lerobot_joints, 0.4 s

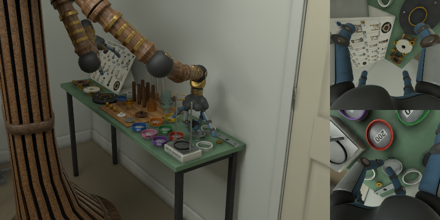R joints 41 50 -100 76 55 -78 27, 643 -195 62, -9 -2 -100, 96 27 -9, 15, tips 0 -17 179, 146 0 157, 0 17 179, -146 0 157. L joints -64 31 132 132 -5 -79 -9, 396 582 245, 39 42 -82, -23 -82 -53, 195, tips 0 110 179, 110 0 179, 0 -110 179, -110 0 179. Torso joints 532. Base. Camera -257 -1940 951, 37 85 -37, 92 -39 0
{"right_j1.pos": 41.4, "right_j2.pos": 50.2, "right_j3.pos": -100.0, "right_j4.pos": 75.9, "right_j5.pos": 54.7, "right_j6.pos": -77.8, "right_j7.pos": 27.3, "right_grip.pos": 8, "right_thumb_x.pos": 0.0, "right_thumb_y.pos": -17.5, "right_thumb_z.pos": 178.9, "right_index_x.pos": 146.3, "right_index_y.pos": 0.0, "right_index_z.pos": 157.2, "right_middle_x.pos": 0.0, "right_middle_y.pos": 16.9, "right_middle_z.pos": 178.8, "right_ring_x.pos": -146.3, "right_ring_y.pos": 0.0, "right_ring_z.pos": 157.1, "left_j1.pos": -63.5, "left_j2.pos": 31.3, "left_j3.pos": 131.7, "left_j4.pos": 132.1, "left_j5.pos": -5.2, "left_j6.pos": -78.8, "left_j7.pos": -9.4, "left_grip.pos": 100, "left_thumb_x.pos": 0.0, "left_thumb_y.pos": 109.7, "left_thumb_z.pos": 178.8, "left_index_x.pos": 109.8, "left_index_y.pos": 0.0, "left_index_z.pos": 178.8, "left_middle_x.pos": 0.0, "left_middle_y.pos": -109.8, "left_middle_z.pos": 178.8, "left_ring_x.pos": -109.8, "left_ring_y.pos": 0.0, "left_ring_z.pos": 178.8, "t1.pos": 532.0, "forward.pos": 0.0, "left.pos": 0.0, "turn_left.pos": 0.0}

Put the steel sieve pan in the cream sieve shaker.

{"right_j1.pos": 41.4, "right_j2.pos": 49.7, "right_j3.pos": -100.1, "right_j4.pos": 75.4, "right_j5.pos": 54.1, "right_j6.pos": -77.1, "right_j7.pos": 27.1, "right_grip.pos": 8, "right_thumb_x.pos": 0.0, "right_thumb_y.pos": -17.5, "right_thumb_z.pos": 178.7, "right_index_x.pos": 147.1, "right_index_y.pos": 0.0, "right_index_z.pos": 157.1, "right_middle_x.pos": 0.0, "right_middle_y.pos": 17.2, "right_middle_z.pos": 179.0, "right_ring_x.pos": -147.1, "right_ring_y.pos": 0.0, "right_ring_z.pos": 157.1, "left_j1.pos": -63.5, "left_j2.pos": 31.3, "left_j3.pos": 131.7, "left_j4.pos": 132.1, "left_j5.pos": -5.2, "left_j6.pos": -78.8, "left_j7.pos": -9.4, "left_grip.pos": 100, "left_thumb_x.pos": 0.0, "left_thumb_y.pos": 109.7, "left_thumb_z.pos": 178.8, "left_index_x.pos": 109.8, "left_index_y.pos": 0.0, "left_index_z.pos": 178.8, "left_middle_x.pos": 0.0, "left_middle_y.pos": -109.8, "left_middle_z.pos": 178.8, "left_ring_x.pos": -109.8, "left_ring_y.pos": 0.0, "left_ring_z.pos": 178.8, "t1.pos": 532.0, "forward.pos": 0.0, "left.pos": 0.0, "turn_left.pos": 0.0}
